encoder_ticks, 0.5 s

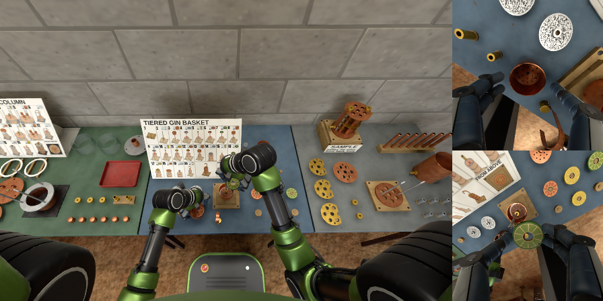R joints -25 -4 127 24 -91 147, 398 -25 215, 0 -2 -100, -42 -91 2, 45, tips 0 -32 145, 12 30 146, -12 31 147. L joints -10 -24 117 29 -66 130, 346 125 63, 0 1 -100, 58 -81 -1, 74, tips 0 46 146, 12 -45 147, -12 -45 147. Torso joints 741. Base. Head 0 58. Camera 100 0 912, 53 0 -85, 0 -100 0
1761,1998,3495,2317,1016,3719,45,0,-32,145,12,30,146,-12,31,147,1930,1780,3379,2375,1299,3532,74,0,46,146,12,-45,147,-12,-45,147,741,0,0,2048,2047,2708

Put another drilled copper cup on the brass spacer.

1757,2034,3448,2329,1021,3732,30,0,-26,145,12,26,146,-12,25,146,1931,1784,3350,2381,1320,3517,69,0,43,146,12,-43,147,-12,-43,147,741,0,0,2048,2047,2708
